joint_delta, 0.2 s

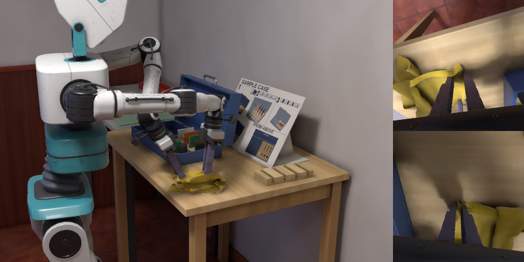R joints 85 -5 -105 48 -78 82 -129, 508 22 15, -14 -3 -99, 3 -100 2, 11. L joints 104 4 -127 118 -122 64 128, 402 16 17, 44 -2 -90, -3 100 -3, 22. Torso joints 396. Base. Camera -71 -1671 744, 29 91 -31, 95 -30 0

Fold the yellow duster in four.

R499509499509498497499494 L495491501490508502494490 B500500500
